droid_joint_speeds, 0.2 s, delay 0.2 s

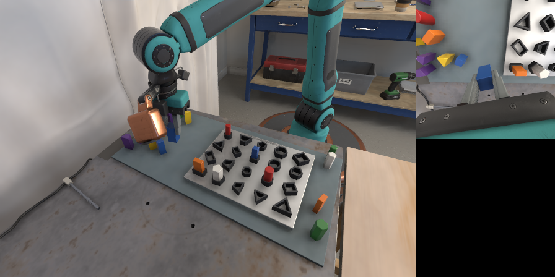R joints 21 12 95 -1 73 -41, 719 -256 871, 0 -1 -100, -34 94 -1, 25. Camera 1021 135 1244, -58 -49 -65, -61 79 -6

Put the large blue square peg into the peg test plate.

[-0.25, -0.28, 0.34, -0.02, -0.07, -0.04, 1.00]
